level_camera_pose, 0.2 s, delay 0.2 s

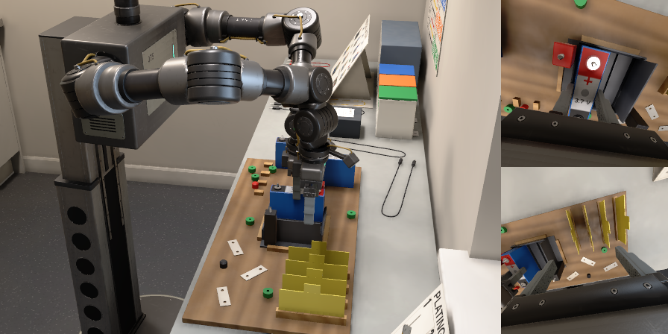R 134 769 1237, 0 100 0, -19 0 -98, 110. L 124 894 1512, 0 100 0, -18 0 -98, 40. Base. Camera 1009, 0 48 88, 100 1 0
R534692559500600500481500402110 L531723628500600500482500402040 B500500500

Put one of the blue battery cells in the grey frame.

R533692559500600500481500402110 L531723628500600500482500402055
